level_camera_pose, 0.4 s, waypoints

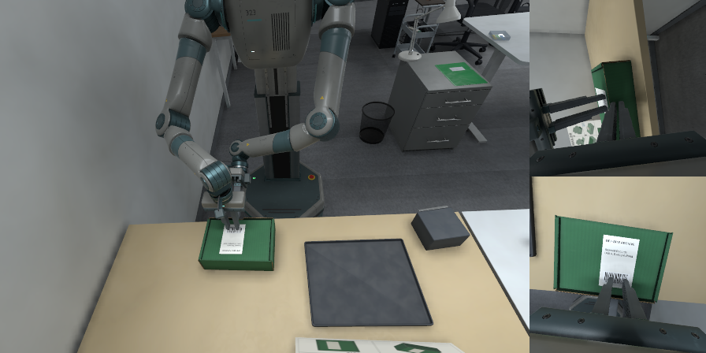R -187 796 491, 0 100 -1, -100 0 7, 22. L -179 818 547, -7 42 -90, 3 91 42, 6. Base. Camera 883, -7 74 67, 100 9 0
R453699373500600499400500507022 L455704387493542410503591542006 B500500500

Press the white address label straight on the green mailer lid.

R444682373503600500400503507060 L465691390494547412503588547040
